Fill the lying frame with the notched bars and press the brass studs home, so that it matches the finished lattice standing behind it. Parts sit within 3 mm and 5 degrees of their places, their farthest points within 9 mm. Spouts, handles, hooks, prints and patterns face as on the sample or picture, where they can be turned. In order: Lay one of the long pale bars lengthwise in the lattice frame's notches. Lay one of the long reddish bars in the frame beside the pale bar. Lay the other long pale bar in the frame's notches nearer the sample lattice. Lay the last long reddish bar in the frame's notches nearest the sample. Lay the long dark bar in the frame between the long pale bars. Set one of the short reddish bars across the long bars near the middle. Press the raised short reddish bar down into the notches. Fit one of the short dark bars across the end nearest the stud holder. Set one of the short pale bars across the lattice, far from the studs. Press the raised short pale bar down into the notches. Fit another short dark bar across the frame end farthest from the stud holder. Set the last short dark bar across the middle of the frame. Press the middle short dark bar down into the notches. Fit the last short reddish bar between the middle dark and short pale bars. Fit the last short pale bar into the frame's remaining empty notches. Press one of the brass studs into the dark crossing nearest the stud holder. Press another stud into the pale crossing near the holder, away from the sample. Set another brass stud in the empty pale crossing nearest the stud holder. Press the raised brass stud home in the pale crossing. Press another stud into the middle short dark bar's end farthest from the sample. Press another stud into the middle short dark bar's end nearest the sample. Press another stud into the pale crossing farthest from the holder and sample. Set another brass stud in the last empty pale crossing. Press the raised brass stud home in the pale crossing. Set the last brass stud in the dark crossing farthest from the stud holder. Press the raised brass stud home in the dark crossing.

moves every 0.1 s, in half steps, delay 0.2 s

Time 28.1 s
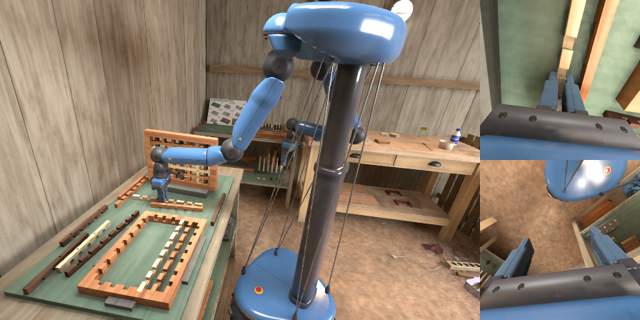C522 R578636574500600500438500422094e647576534 L418657487500600500486500401013e496585480

L500446492500516500500
L502450478500526500500
L504462462500534500500
L506474446500538500500
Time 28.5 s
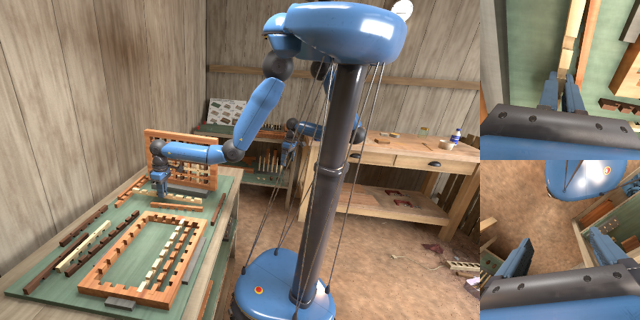C522 R578636574500600500438500422094e647576534 L418648487500600500479500402013e498586480

L506482436500538500500
L508486430500538500500
L508490428500538500500
L508494426498538498500
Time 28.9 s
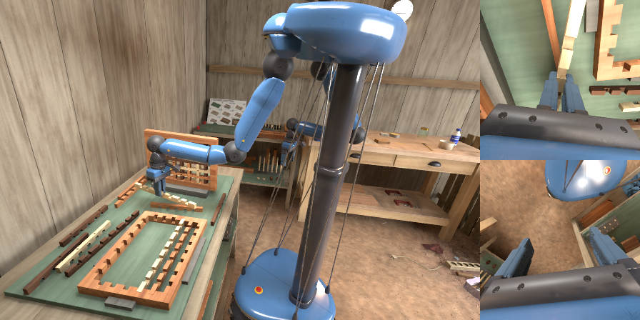C522 R578636574500600500438500422094e647576534 L419641476500600500453500412013e499587476

L506496428498538500500
L506496430500538500500
L506498434500538500500
L506500438498538500500
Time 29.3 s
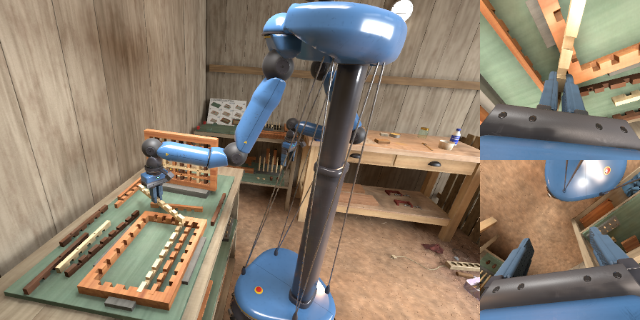C522 R578636574500600500438500422094e647576534 L421640460500600500430500429013e500587471

L506502440498538500500
L506502440500538500500
L506504440500538500500
L506508440498538500500
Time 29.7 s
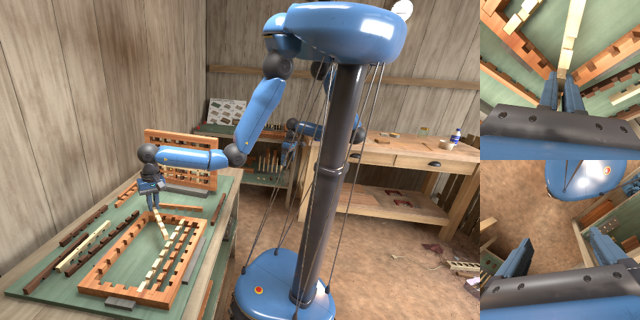C522 R578636574500600500438500422094e647576534 L422640445500600500412500452013e499586467

L506510440498538500500
L506512440500538500500
L506514440500538500500
L506518442498536500500
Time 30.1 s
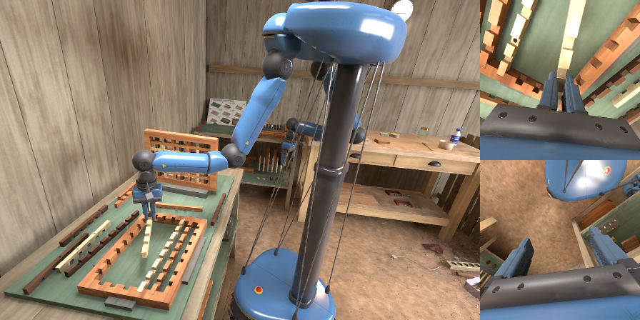C522 R578636574500600500438500422094e647576534 L423642432500600500402500479013e498585462

L506518446498534500500
L506516460500526500500
L504512474500516500500
L500506486498508500500
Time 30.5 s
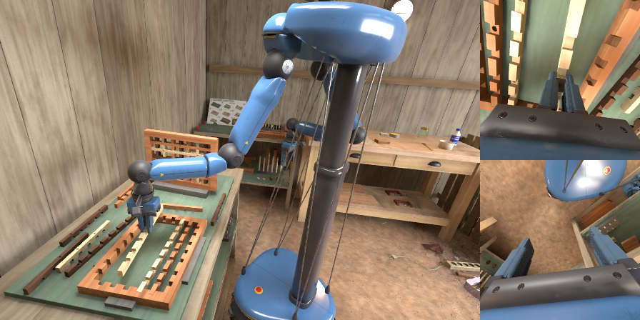C522 R578636574500600500438500422094e647576534 L425645419500600500400500507013e495583457

hold
hold
hold
L500502500498500502500
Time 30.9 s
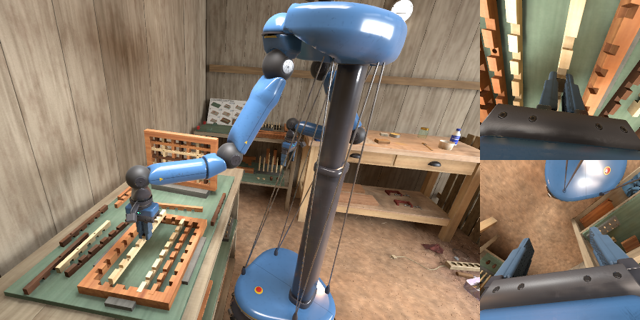C522 R578636574500600500438500422094e647576534 L425647416500600499401500515013e495582455

L500508498494500502500
L500510498
L500510500
L500508504
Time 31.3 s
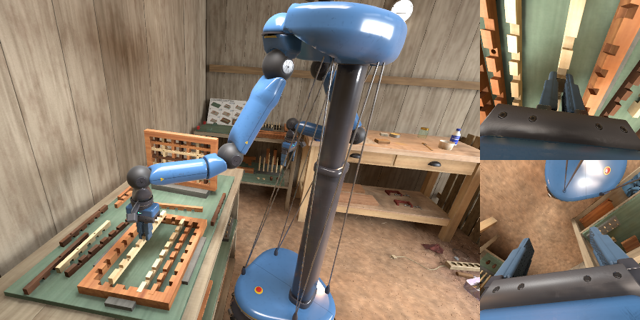C522 R578636574500600500438500422094e647576534 L425648415499600497401500515013e495582456

L500510506
L500520506502500498500
L500528502504500498500
L502534500
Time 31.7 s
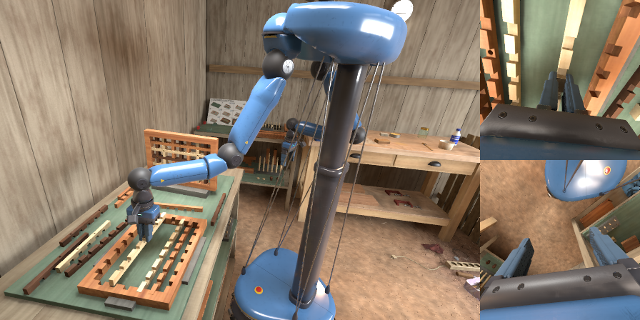C522 R578636574500600500438500422094e647576534 L425650416499600497401500515013e495582456

L502534500
L500524500500500500500
hold
hold
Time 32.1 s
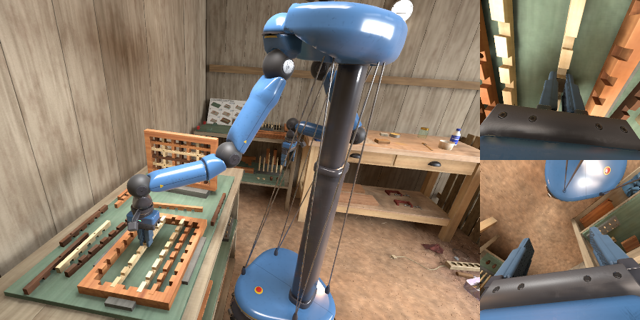C522 R578636574500600500438500422094e647576534 L425655416500600499401500515013e493581454

hold
L500508502500500500511
L500504502
L502502502
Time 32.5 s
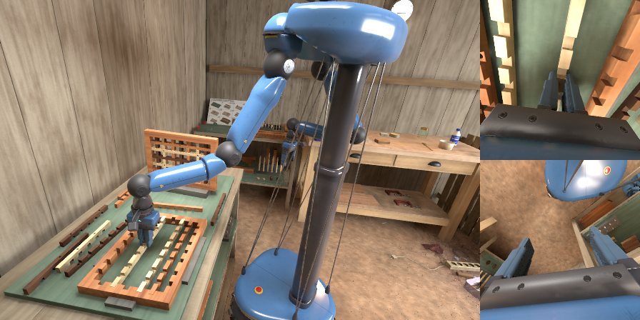C522 R578636574500600500438500422094e647576534 L425655416500600499401500515013e493581454

hold
L500498500
L500494498
L500480498
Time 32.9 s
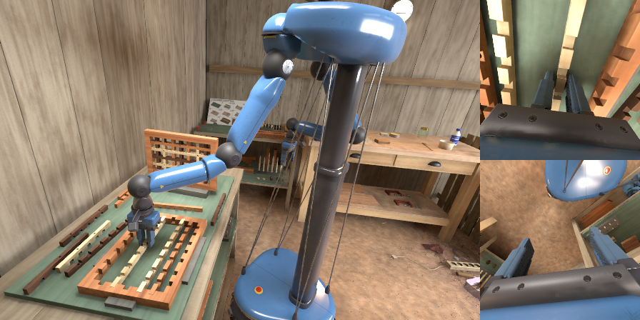C522 R578636574500600500438500422094e647576534 L425656416500600499401500515024e494581455

L500464502500500500496
L496444510
L488430522
L476428546
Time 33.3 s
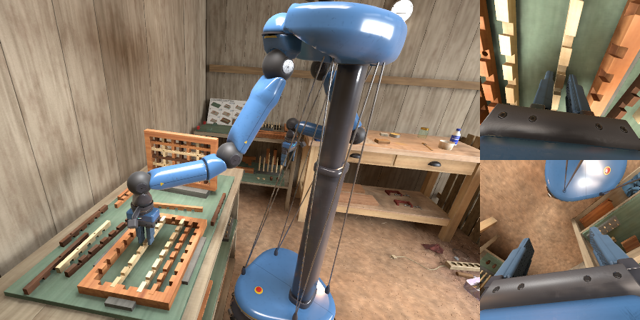C522 R578636574500600500438500422094e647576534 L425652416500600499401500515024e494582455

L464434568
L458442580
L456446584
L456450586502500500500
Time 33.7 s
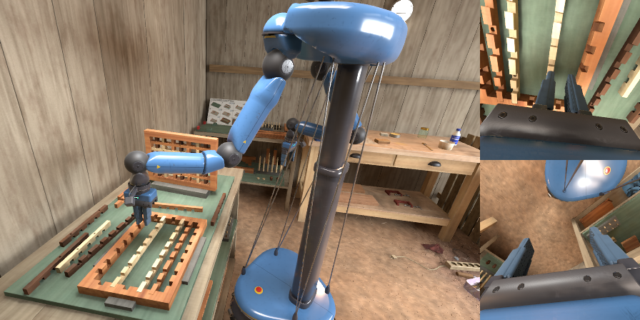C522 R578636574500600500438500422094e647576534 L420637426500600499401500515020e493582459

L456452586
L454452586
L456454588
L456456588
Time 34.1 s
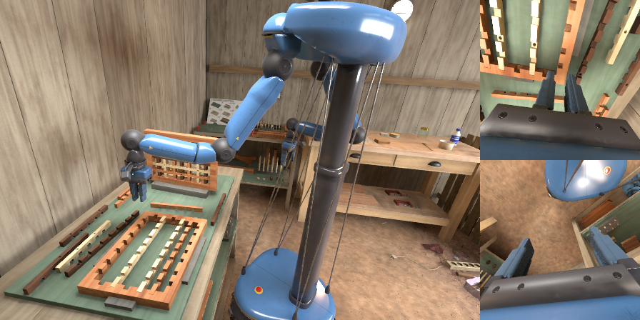C522 R578636574500600500438500422094e647576534 L410625444500600499401500515020e487580464

L454456588
L454458588
L454460590
L454460590
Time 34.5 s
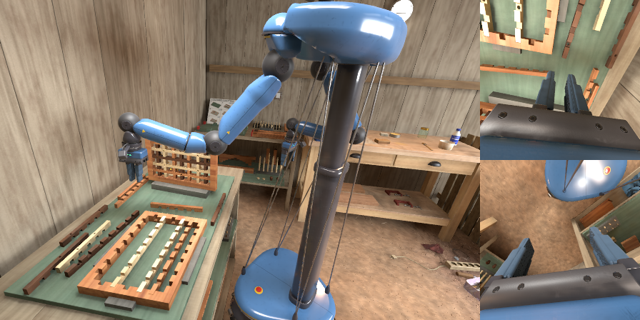C522 R578636574500600500438500422094e647576534 L400615464500600499401500515020e478574471

L452462590
L452466592
L452470594
L454476590
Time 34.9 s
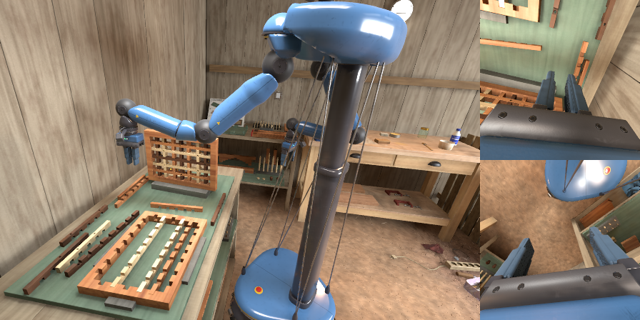C522 R578636574500600500438500422094e647576534 L391608481500600499401500515020e468565480

L458482582
L468488564
L478494542
L490498520
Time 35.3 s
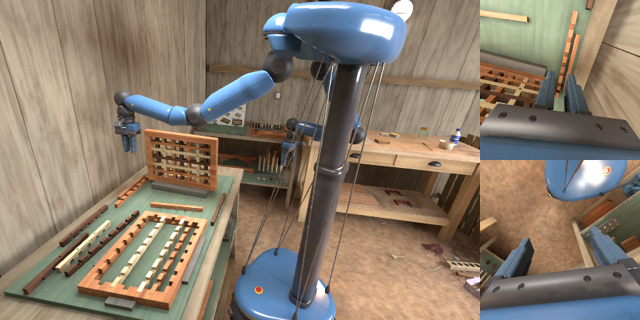C522 R578636574500600500438500422094e647576534 L380601503500600499401500515020e458552490

L498498506
hold
hold
hold
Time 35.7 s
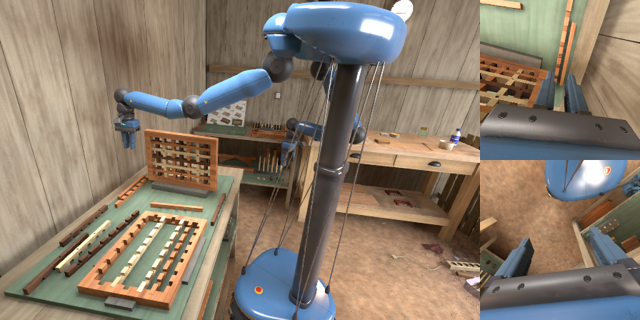C522 R578636574500600500438500422094e647576534 L377601509500600499401500515020e455546493

hold
L498500498
hold
hold
hold
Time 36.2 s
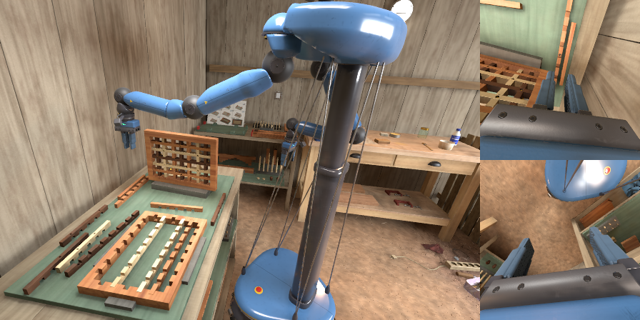C522 R578636574500600500438500422094e647576534 L377601509500600500401500515020e455546493

R500502500 L500502500
R500510500e500510500 L500510500e500510500
R500522500e500524500 L500520500e500522500
R500532500e500536500 L500532500e500534500
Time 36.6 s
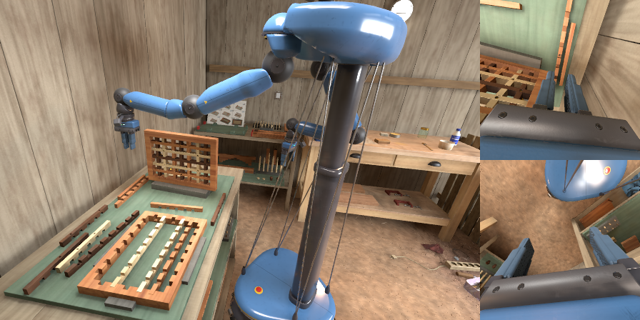C522 R578636574500600500438500422094e647576534 L377601509500600500401500515020e455546493

R500542500e500540500 L500542500e500540500
R500552500e500542500 L500552500e500542500
R500550500e500542500 L500550500e500540500
R500542500e500540500 L500542500e500540500
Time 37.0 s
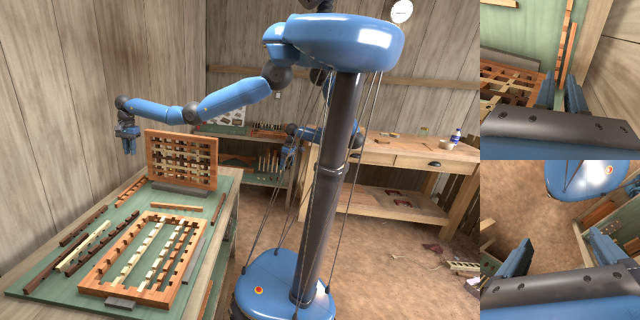C522 R578645574500600500438500422094e647583534 L377610509500600500401500515020e455552493

R502536500e500540500 L500536500e500540500
R502536500e500540500 L502536500e500540500
R500540500e500540500 L502538500e500540500
R500538500e500540500 L500538500e500538500
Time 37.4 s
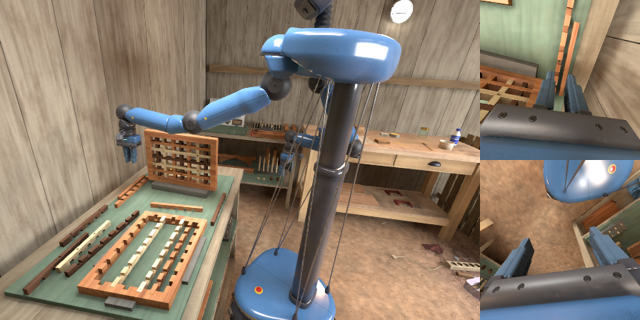C522 R578654574500600500438500422094e647592534 L377619509500600500401500515020e455561493

R500538500e500540500 L500540500e500540500
R500540500e500540500 L500540500e500540500
R500540500e500540500 L500540500e500540500
R500538500e500540500 L500538500e500540500
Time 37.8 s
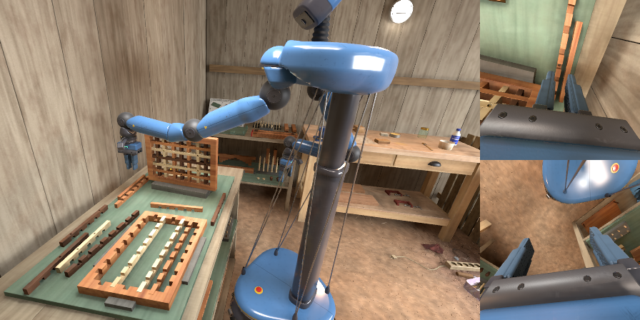C522 R578663574500600500438500422094e647600534 L377628509500600500401500515020e455570493

R500536500e502540500 L500536500e500540500
R502540500e502540500 L500540500e500540500
R502542500e500540500 L500540500e500540500
R500538500e500540500 L500538500e500540498
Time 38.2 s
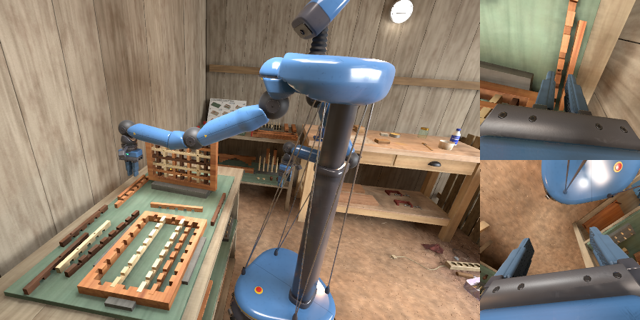C522 R578672574500600500438500422094e647609534 L377637509500600500401500515020e455579493

R500534500e500540500 L500534500e500540498
R500526500e500538500 L502526500e500538500
R500514500e500524500 L502514500e500524500
L500504500
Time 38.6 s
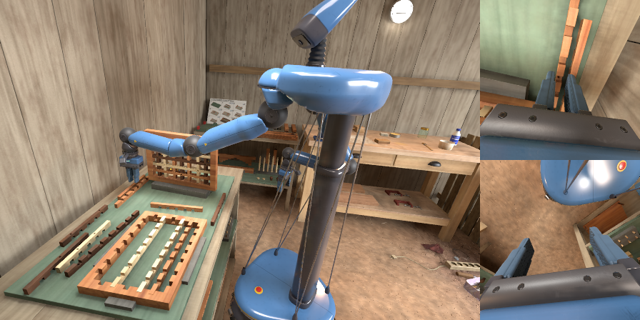C522 R578680574500600500438500422094e647618534 L377645509500600500401500515020e455588493

hold
hold
hold
L500516500
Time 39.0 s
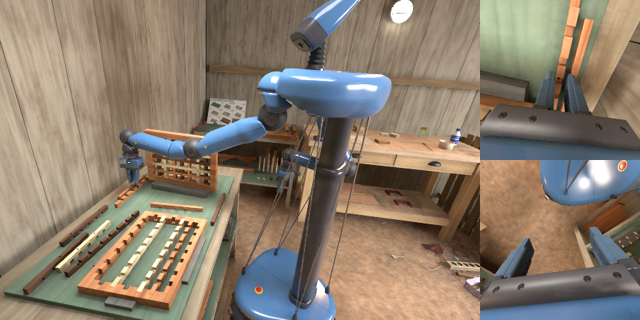C522 R578681574500600500438500422094e647621534 L377646509500600500401500515020e455591493

L500530498502500500500
L500538498
L500538500
L500534500
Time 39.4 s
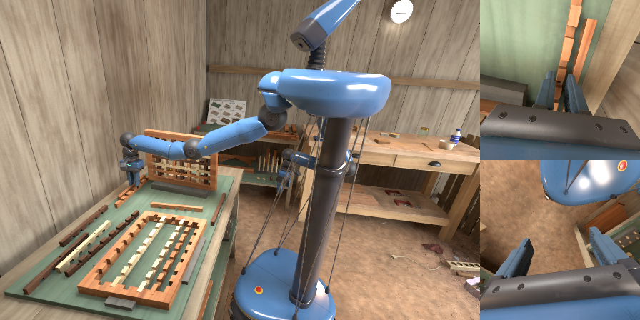C522 R578681574500600500438500422094e647621534 L377650509500600500401500515020e455591493

L500526500
L500514500
hold
hold
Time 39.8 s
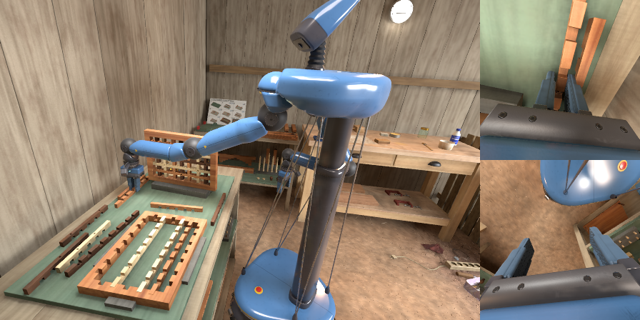C522 R578681574500600500438500422094e647621534 L377657509500600500401500515020e455590493

L502500500500500500480
hold
L500502500
hold
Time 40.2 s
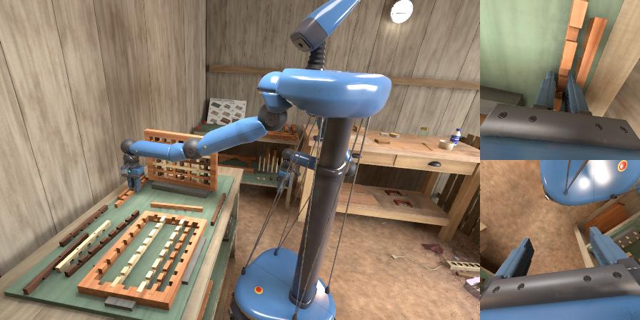C522 R578681574500600500438500422094e647621534 L377657509500600500401500515020e455591493

hold
hold
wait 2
L500484500
L500468500
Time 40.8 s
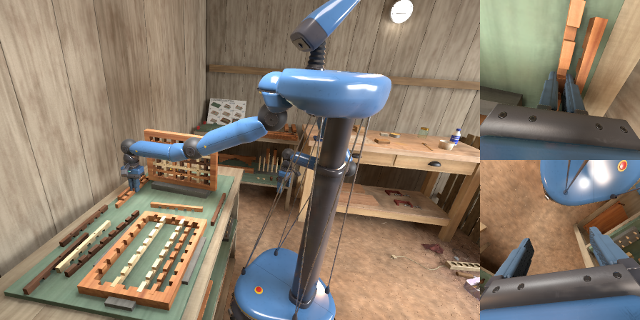C522 R578681574500600500438500422094e647621534 L377658509500600500401500515013e455590493

L500464500
L502466500
L502478500
hold
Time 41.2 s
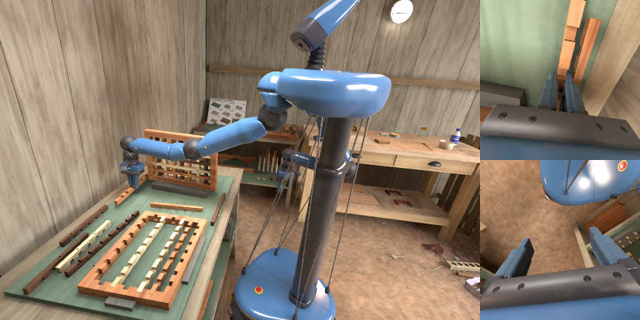C522 R578681574500600500438500422094e647621534 L377652509500600500401500515013e455591493

hold
hold
L500498500
R500490498e502490500 L500488500e498486500
R500472498e502474500 L500472500e498470500
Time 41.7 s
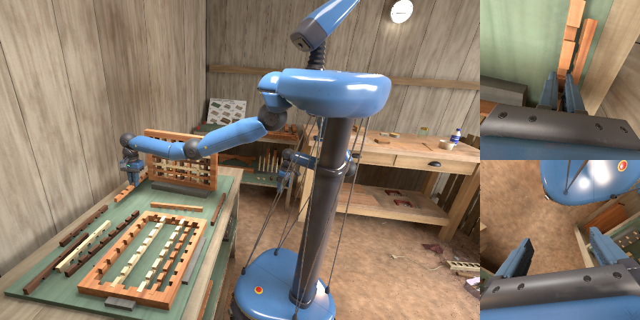C522 R578681574500600500438500422094e647621534 L377650509500600500401500515013e455591493

R502460500e500460500 L500460500e498458500
R502460500e500458500 L502458500e500456500
R500468500e500466500 L502466500e500464500
R500482500e500482500 L500482500e500480500
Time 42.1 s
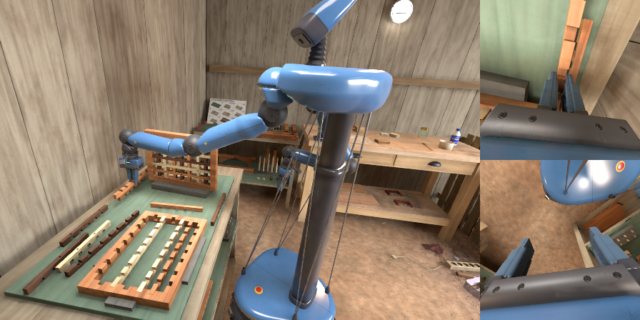C522 R578676574500600500438500422094e647616534 L377644509500600500401500515013e455586493

L500496500
hold
hold
hold
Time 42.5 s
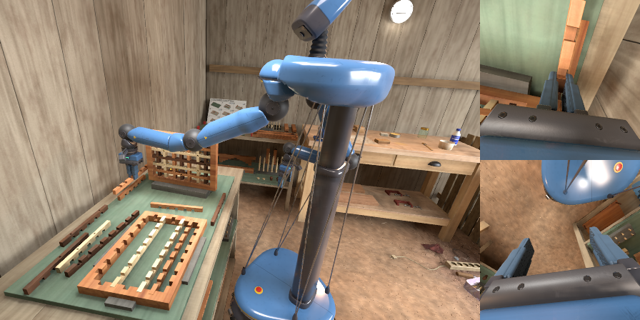C522 R578672574500600500438500422094e647611534 L377640509500600500401500515013e455581493

L500496482500498500500
L498494462500494500500
L498494436500488500500
L498492416500484500500
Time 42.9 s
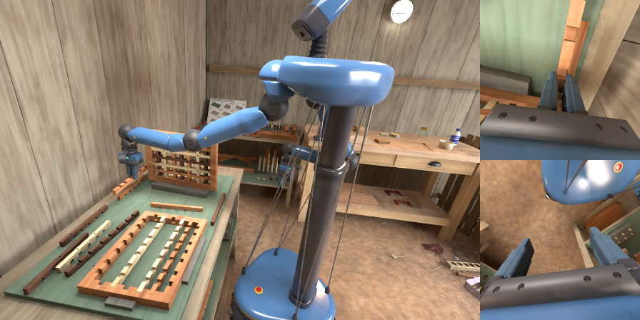C522 R578671574500600500438500422094e647611534 L377640508500600500401500514013e455582492

L506494402500486500500
L514494398500490502500
L524496398500494500500
L534496400
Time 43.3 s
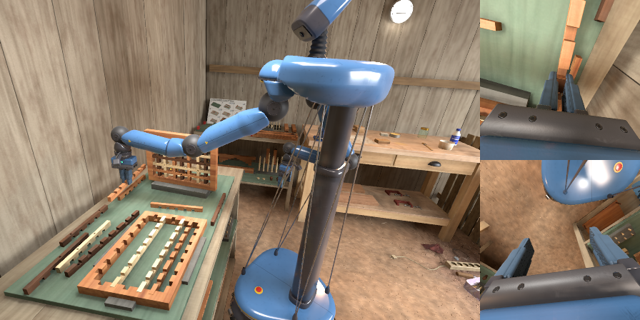C522 R578671574500600500438500422094e647611534 L377639490500600500400500504013e456586483

L540498402
L544502404498504500500
L548504406498506500500
L548506406500506498500
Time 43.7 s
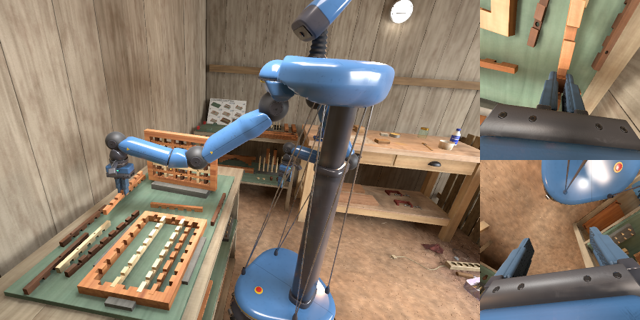C522 R578671574500600500438500422094e647611534 L383638468499600501400499502013e462594472

L548508408500506498500
L550510408500506498500
L550510408500506500500
L548512406500506500500
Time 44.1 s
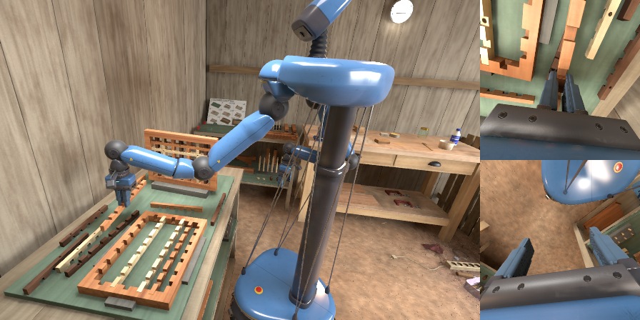C522 R578671574500600500438500422094e647611534 L394639447500600500400500506013e470601463

L548516406498506500500
L548516408498506500500
L546518414500506498500
L540520422500504498500
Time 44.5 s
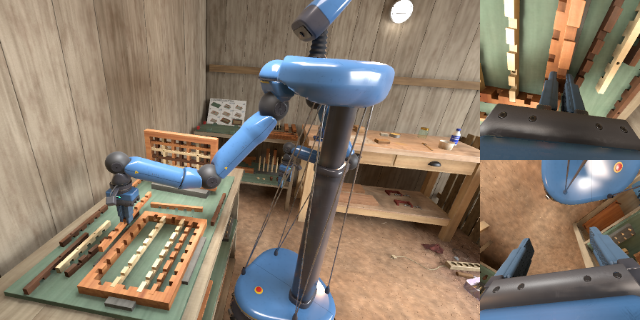C522 R578671574500600500438500422094e647611534 L405642427500600500401500511013e477605454

L530516440500504500500
L522510460
L510504480
L502500494498500500500
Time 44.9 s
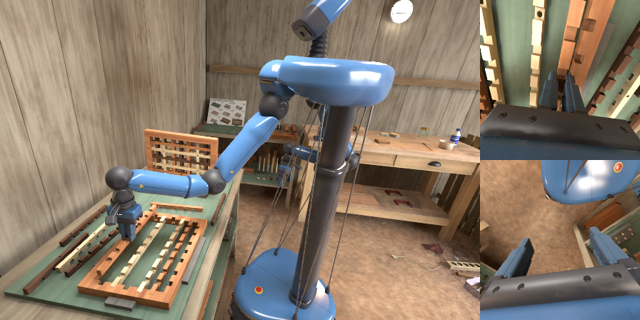C522 R578671574500600500438500422094e647611534 L413647410500600501401500515013e481606447

hold
hold
L500504504504500500500
L500508506506500498500
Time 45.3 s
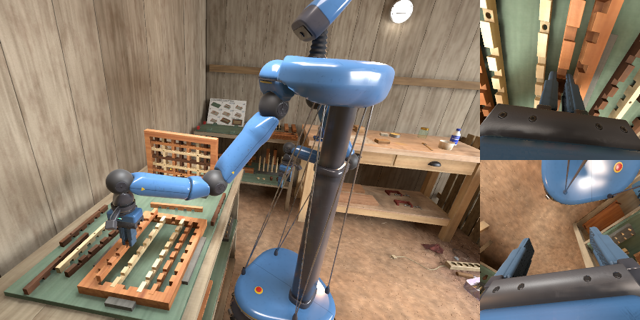C522 R578671574500600500438500422094e647611534 L415647407500600500401500515013e482606446

L500510504504500498500
L500510502
L500510498
L500510494
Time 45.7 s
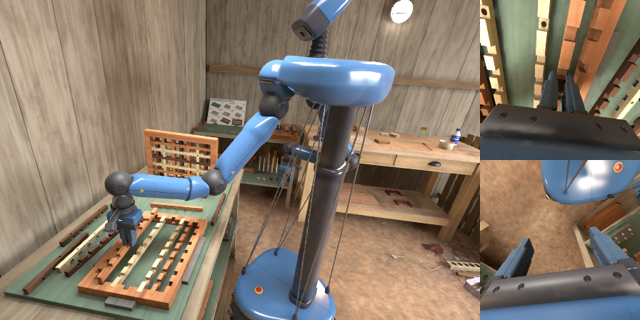C522 R578671574500600500438500422094e647611534 L415649408501600503401501516013e481606446

L500518496498502500500
L500528498496502502500
L500536500
L500538502
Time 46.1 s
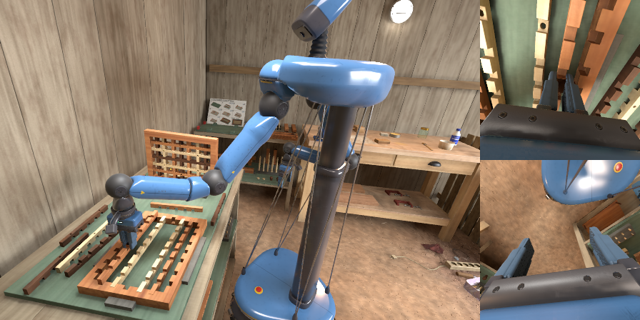C522 R578672574500600500438500422094e647611534 L415651408501600501401501515013e482606446

L500526504
hold
hold
hold
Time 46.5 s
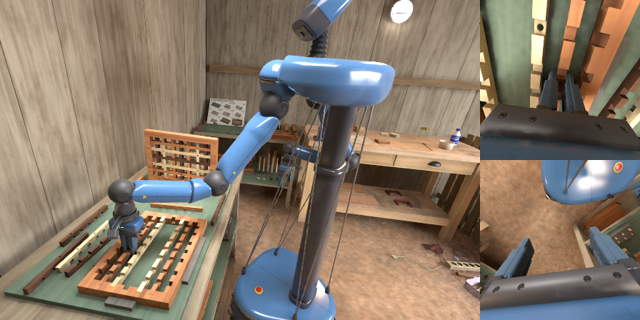C522 R578672574500600500438500422094e647611534 L415656407500600500401500516013e483607447

L500508502502500498511
L500502502
hold
hold
hold
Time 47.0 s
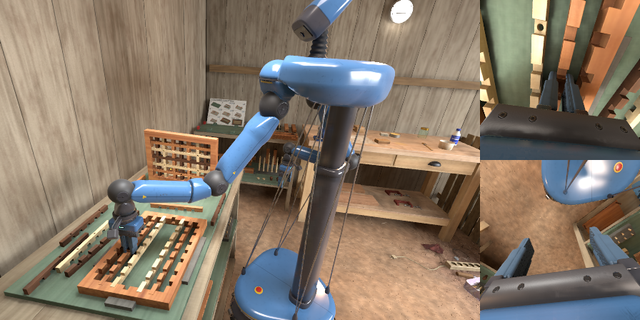C522 R578672574500600500438500422094e647611534 L415656407501600500401501515013e483607447

L502494500
L502480500
L498464500
L488452504496502502500
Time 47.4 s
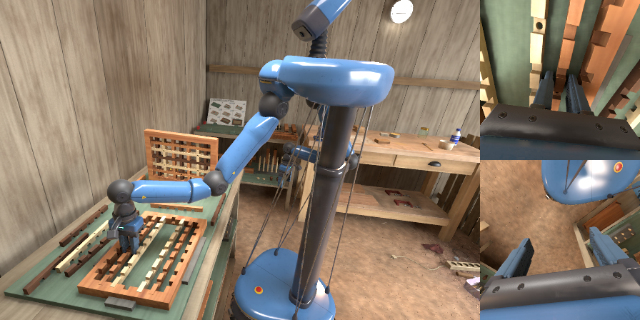C522 R578671574500600500438500422094e647611534 L415656408501600500401501516024e483607447

L474448510492504502500
L446460522488506502500
L420476532484508504500
L408492538480510504500
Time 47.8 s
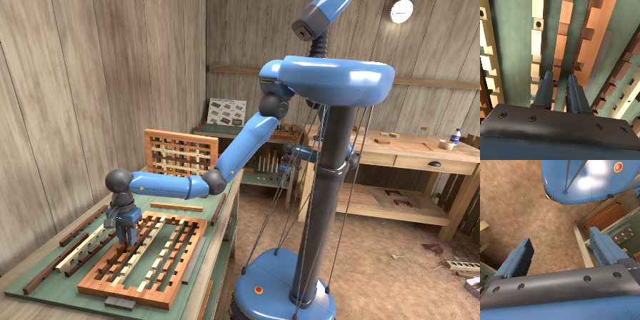C522 R578671574500600500438500422094e647611534 L412646409500600497401500517024e480606448

L410502536480510504500
L432508528486506504500
L456510518490504504500
L478508508
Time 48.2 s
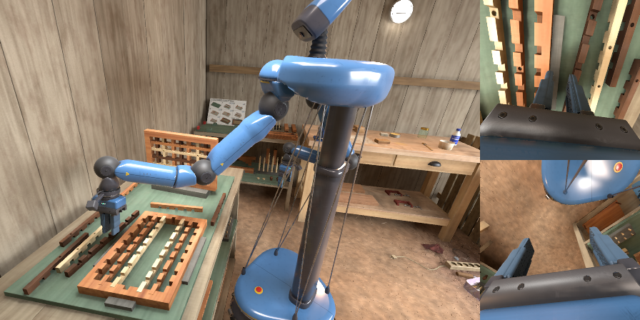C522 R578671574500600500438500422094e647611534 L393644416497599484403501524024e469598453

hold
hold
hold
L500516498
